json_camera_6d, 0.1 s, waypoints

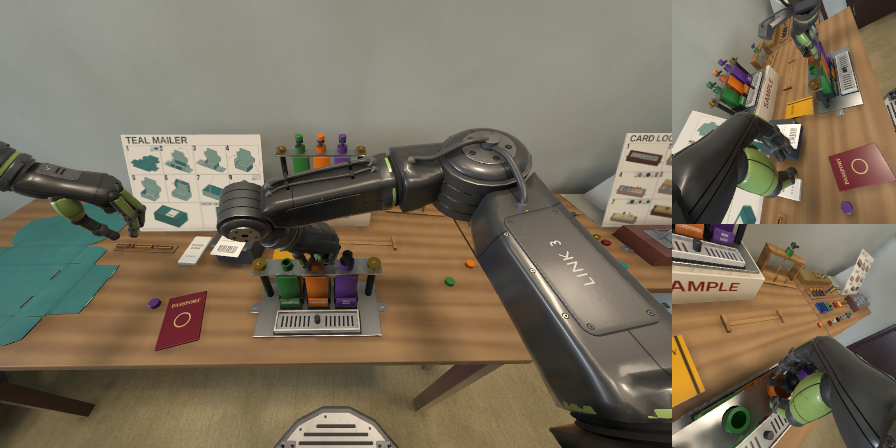R -42 80 484, -1 73 68, 84 -37 40, 24, tips 14 26 124, 24 65 126, 6 65 125, -10 42 56, -22 42 51. L -396 13 415, 0 73 68, -88 32 -34, 14, tips 15 -32 124, 23 -61 126, 7 -61 125, -10 -40 66, -21 -39 59. Base. Head 0 43. Camera 531, 0 -73 -68
{"right": {"position": [-0.042, 0.080, 0.484], "rotation": [-0.543, -0.576, 0.611, 0.840, -0.367, 0.400], "gripper": 0.024, "thumb": [0.014, 0.026, 0.124], "index": [0.024, 0.065, 0.126], "middle": [0.006, 0.065, 0.125], "ring": [-0.010, 0.042, 0.056], "little": [-0.022, 0.042, 0.051]}, "left": {"position": [-0.396, 0.013, 0.415], "rotation": [0.470, 0.603, -0.645, -0.882, 0.323, -0.342], "gripper": 0.014, "thumb": [0.015, -0.032, 0.124], "index": [0.023, -0.061, 0.126], "middle": [0.007, -0.061, 0.125], "ring": [-0.010, -0.040, 0.066], "little": [-0.021, -0.039, 0.059]}, "base": [0.000, 0.000, 0.000], "head": [0.000, 0.749]}

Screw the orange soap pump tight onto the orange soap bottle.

{"right": {"position": [-0.042, 0.082, 0.483], "rotation": [-0.525, -0.580, 0.623, 0.851, -0.351, 0.390], "gripper": 0.009, "thumb": [0.020, 0.054, 0.114], "index": [0.022, 0.049, 0.121], "middle": [0.006, 0.052, 0.120], "ring": [-0.010, 0.042, 0.057], "little": [-0.021, 0.041, 0.051]}, "left": {"position": [-0.396, 0.013, 0.416], "rotation": [0.470, 0.603, -0.644, -0.882, 0.322, -0.342], "gripper": 0.014, "thumb": [0.015, -0.032, 0.124], "index": [0.023, -0.062, 0.125], "middle": [0.006, -0.061, 0.124], "ring": [-0.010, -0.040, 0.066], "little": [-0.021, -0.039, 0.059]}, "base": [0.000, 0.000, 0.000], "head": [0.002, 0.749]}
